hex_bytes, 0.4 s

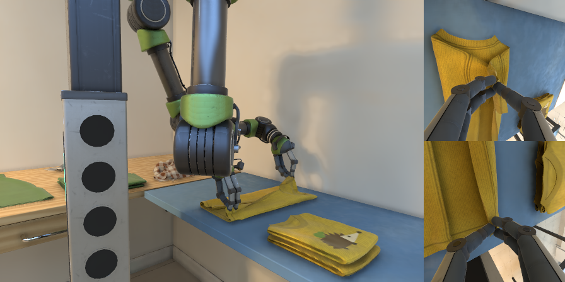R 62 289 799, 26 90 -36, 51 -45 -74, 0, tips 0 -7 145, 12 4 147, -12 5 147. L 303 246 1030, 25 90 -36, 50 -44 -75, 0, tips 0 6 145, 12 -6 147, -12 -4 147. Base. Camera 1133, 0 12 99, 100 -2 0

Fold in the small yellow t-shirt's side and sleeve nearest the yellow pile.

8027A282476B7FE7FAFF78008008008008008008008008007FF6CE8AE742805801FFF800800800800800800800800800800800800
